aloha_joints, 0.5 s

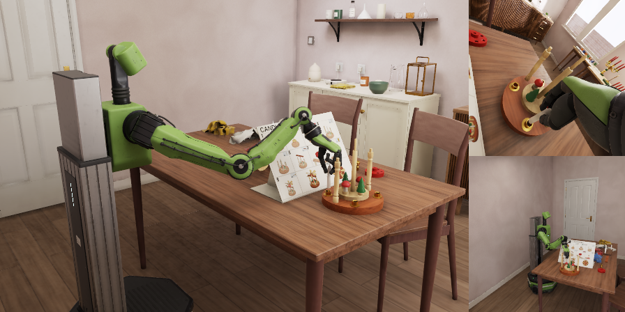R joints 56 36 71 -99 26, 607 -523 125, -5 -5 -100, 61 -79 1, 5, tips 15 35 124, 24 56 125, 6 54 125, -10 43 56. Torso joints 498. Base. Camera -583 -1589 672, 56 78 -30, 81 -59 -2
[0.974, 0.626, 1.238, -1.722, 0.451, 0.06, 0.015, 0.035, 0.124, 0.024, 0.056, 0.125, 0.006, 0.054, 0.125, -0.010, 0.043, 0.056, 0.498, 0.000, 0.000, 0.000]

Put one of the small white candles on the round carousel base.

[0.962, 0.626, 1.243, -1.721, 0.459, 0.00, 0.016, 0.044, 0.122, 0.023, 0.051, 0.123, 0.006, 0.049, 0.123, -0.010, 0.043, 0.056, 0.498, 0.000, 0.000, 0.001]
